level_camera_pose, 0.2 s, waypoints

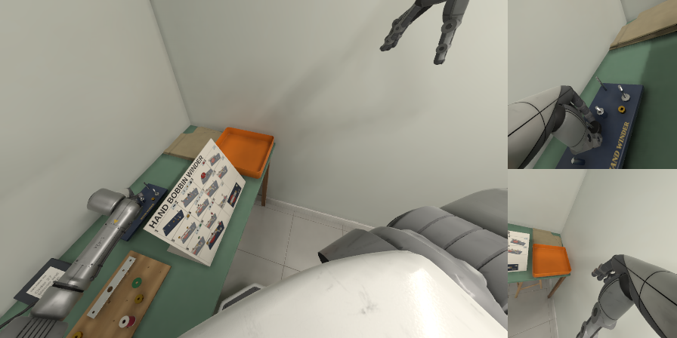R 374 120 476, 0 100 0, -45 0 90, 104, tips 9 -10 133, 25 112 135, 7 113 135, -11 113 131. L -535 697 380, 0 100 0, 58 0 -81, 13, tips 15 -32 134, 16 -73 136, 7 -49 68, -11 -46 60. Base. Camera 736, 0 76 65, 100 0 0
R593530369500600500455500590104t500500500i500500500m500500500r500500500 L366674345500600500558500419013t500500500i500500500m500500500r500500500 B500500500

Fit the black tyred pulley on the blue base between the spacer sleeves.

Lt500501500i501501500r500501501
